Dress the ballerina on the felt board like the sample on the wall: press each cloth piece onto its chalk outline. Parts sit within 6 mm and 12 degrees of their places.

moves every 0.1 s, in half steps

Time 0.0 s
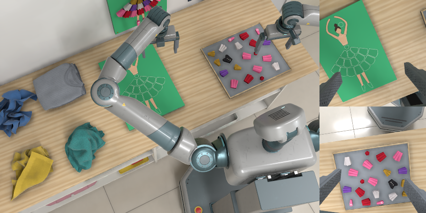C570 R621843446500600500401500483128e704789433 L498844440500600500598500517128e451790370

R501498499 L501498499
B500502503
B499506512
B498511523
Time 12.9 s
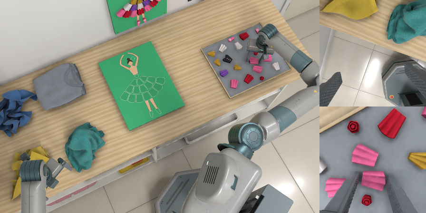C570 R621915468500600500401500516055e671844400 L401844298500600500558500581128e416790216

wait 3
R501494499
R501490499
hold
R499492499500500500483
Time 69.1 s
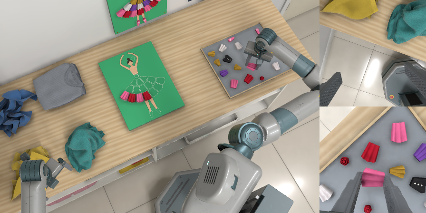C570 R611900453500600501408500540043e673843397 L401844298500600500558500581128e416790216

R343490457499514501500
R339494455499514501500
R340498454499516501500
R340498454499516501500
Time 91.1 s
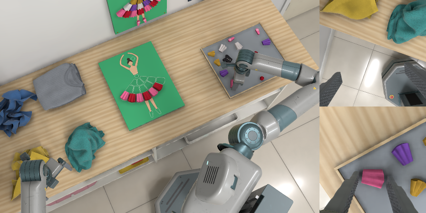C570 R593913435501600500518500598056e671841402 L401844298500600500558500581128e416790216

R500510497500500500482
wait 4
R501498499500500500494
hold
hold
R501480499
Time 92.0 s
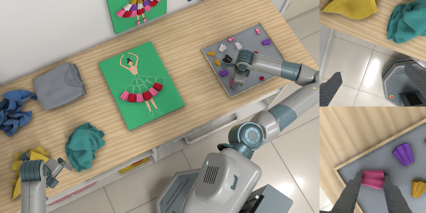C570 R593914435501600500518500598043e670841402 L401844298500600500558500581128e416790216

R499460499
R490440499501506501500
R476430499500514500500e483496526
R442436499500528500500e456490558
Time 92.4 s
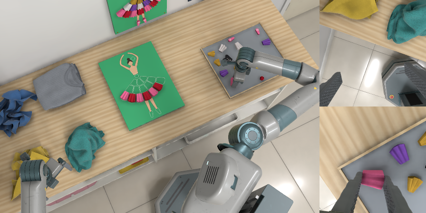C570 R591906435500600500521500598043e670840403 L401844298500600500558500581128e416790216

R405448502500542500500
R373464503500556500500
R353478503500568500500
R343490502500578500500
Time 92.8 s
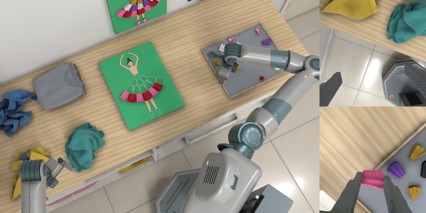C570 R573899436501600500547500588043e656834420 L401844298500600500558500581128e416790216

R340496502500584500500
R339498500501588501500
R339496500500588503500
R339496500500588503500e335452573
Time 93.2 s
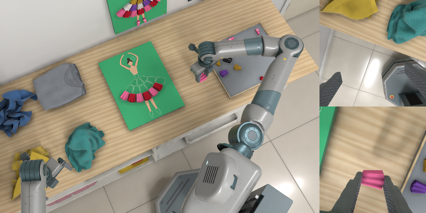C570 R547899437501600500583499556043e631825437 L401844298500600500558500581128e417790216

R337498502501588501500e332456561
R339500503501586501500e329456547
R340502502501580501500
R350506503501570501500
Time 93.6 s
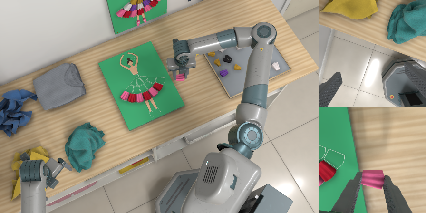C570 R520900437501600499599499511043e603818446 L401844298500600500558500581128e417790215

R366510502501560501500
R397522502501544501500
R429530500501530501500
R463524500501516501500
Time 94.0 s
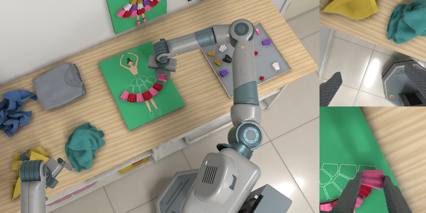C570 R500903438501600499598499482043e583817448 L401844298500600500558500581128e417790215

hold
hold
hold
hold
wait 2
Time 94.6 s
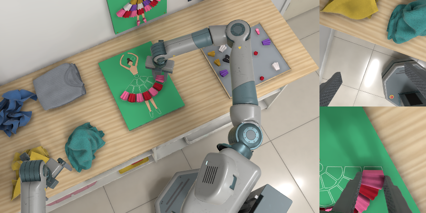C570 R498904438500600500598499479043e581818448 L401844298500600500558500581128e417790215

hold
R503498500
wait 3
R501508499
R501520499500502500500
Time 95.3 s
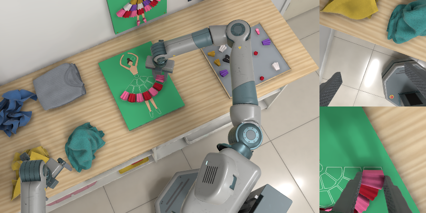C570 R499905438500600500598499479043e581818448 L401844298500600500558500581128e417790215

R501528499
R501530499
R501522499
R501514499
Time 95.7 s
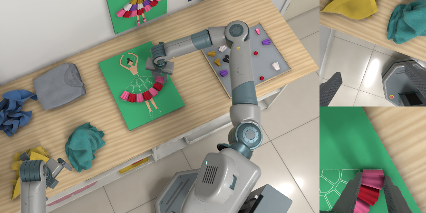C570 R499909438501600500598499478043e580820448 L401844298500600500558500581128e417790215

hold
hold
hold
hold
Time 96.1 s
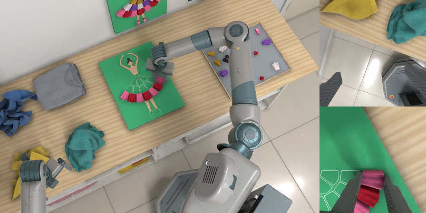C570 R499910438500600500598500478043e580821448 L401844298500600500558500581128e417790215

R503500497500500500510
R501500499500500500506
hold
hold
R501490499
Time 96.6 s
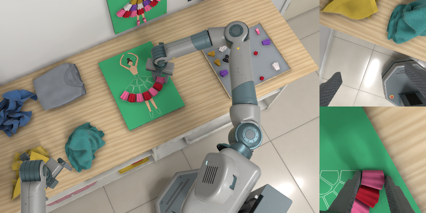C570 R499911438500600500598499478049e580821448 L401844298500600500558500581128e417790215

R501476499
R501470499
R501476499
R497488500500500500476
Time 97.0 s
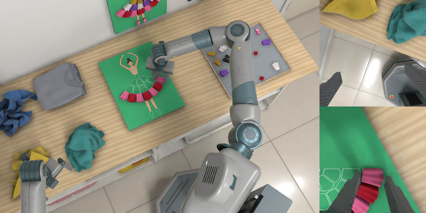C570 R499907438500600500598500478049e581820448 L401844298500600500558500581128e417790215

R489498500
R484502501
hold
hold
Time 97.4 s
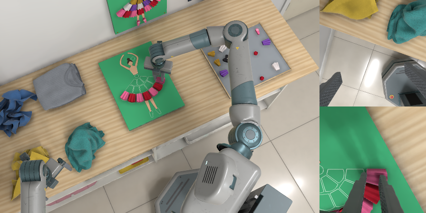C570 R497907438501600499598499478025e579820448 L401844298500600500558500581128e417790215

hold
R501498499501500501481
hold
hold
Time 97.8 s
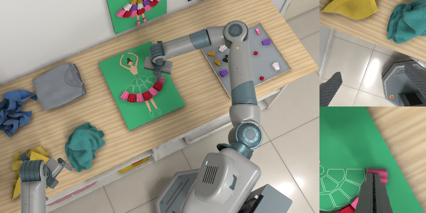C570 R497907438500600500598500478002e579820448 L401844298500600500558500581128e417790215

hold
R501502499
R501510499e492500500
R501514499e492500500
hold
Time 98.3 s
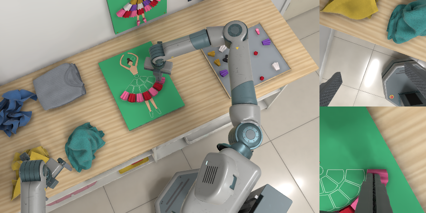C570 R496908438500600500598500478002e579819448 L401844298500600500558500581128e417790215

hold
hold
hold
R503486500
R504468501
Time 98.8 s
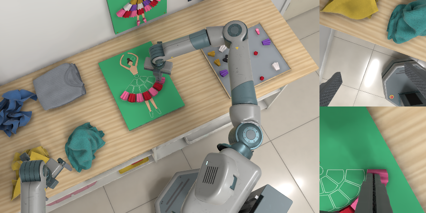C570 R497908438500600500598500478002e578819448 L401844298500600500558500581128e417790215

R516446507500498500500
R533436515500496500526
R564446532500494500500
R593462551500492500500
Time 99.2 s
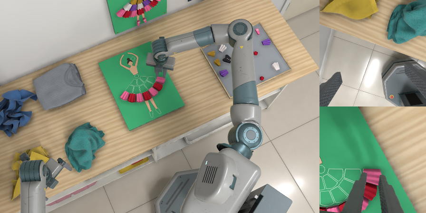C570 R501900441500600500598500480028e584816448 L401844298500600500558500581128e417790215

R620480566500490500500
R636492576500488500500e631514484
R644498579500486500500
R646500580500484500500
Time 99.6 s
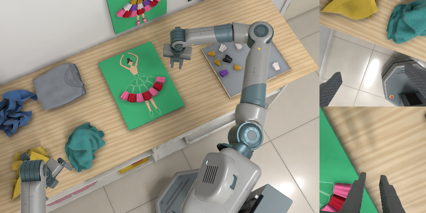C570 R522898453500600500599500486028e606819446 L401844298500600500558500581128e417790215

R646500580500482500500
R646500580501482499500
R646502580501482499500
R646502580500482497500
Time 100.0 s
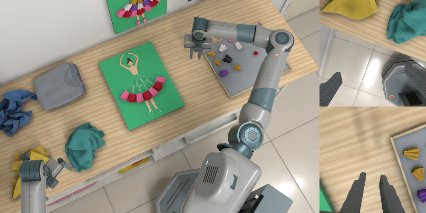C570 R545898466499600500600501496028e626824439 L401844298500600500558500581128e417790215

R646502580500480497500
R646500580501480499500
R644500579501480499500
R646500577501480499500
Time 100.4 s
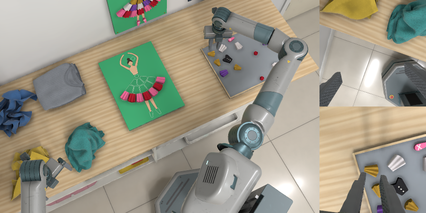C570 R569899480500600499600500507028e640828432 L401844298500600500558500581128e417790215

R644500579501482499500
R646500580501482499500
R646500580501482499500e525514480 Le499500504
R646502580501482499500
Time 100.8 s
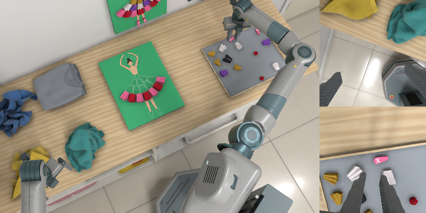C570 R593899493500600499598500518028e647830427 L401844298500600500558500581128e417790215

R644502579503484500500
R643506577501484499500
R633514573501486499500
R618524566501488499500
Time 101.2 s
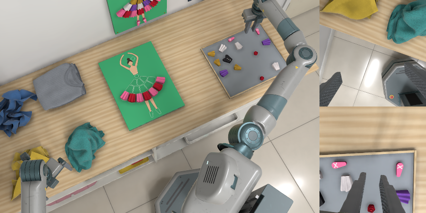C570 R617900506499600499596501527028e647831427 L402844298500600500558500581128e417790215

R589534549
R558538532504494499500
R531528517
hold
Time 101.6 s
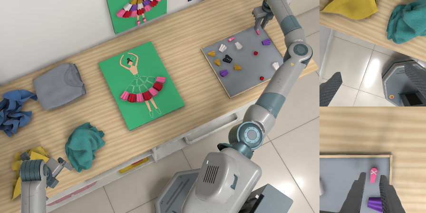C570 R629907513500600499595501531028e644830430 L401844298500600500558500581128e417790215

hold
hold
hold
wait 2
R496498496
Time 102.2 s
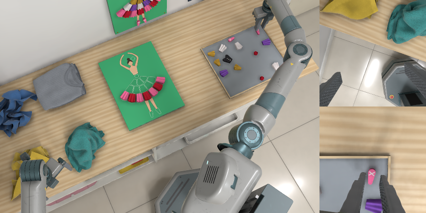C570 R629907513500600500595500531028e644830430 L401844298500600500558500581128e417790215

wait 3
R500496497
hold
hold
R500514494500502500500
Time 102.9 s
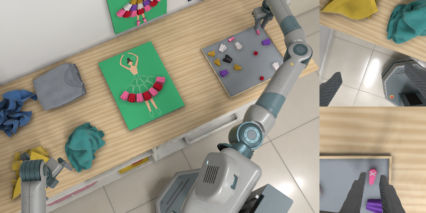C570 R629907513500600500595500531028e644830430 L401844298500600500558500581128e417790215

R500530494500504500500
R500538494
R500532497
R501520496
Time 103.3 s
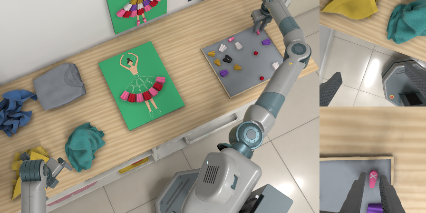C570 R629913513500600500596500529028e643830430 L401844298500600500558500581128e417790215

R500508497500500500481
hold
hold
hold
